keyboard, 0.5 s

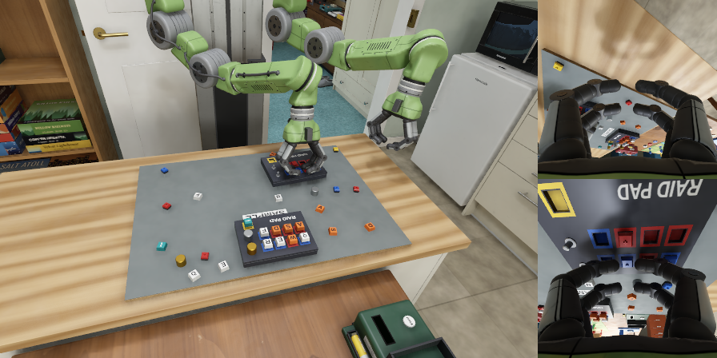R 109 508 662, 6 96 -28, 96 3 28, 18, tips 18 -17 130, 18 17 131, -18 16 130, -18 -16 130. L 342 447 717, -17 97 -17, 70 0 -72, 17, tips 18 17 131, 18 -16 130, -18 -16 130, -18 16 130. Base. Camera 546, 3 63 78, 100 -4 0

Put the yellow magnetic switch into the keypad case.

R> d25 r24 w23 q13 l1 x1
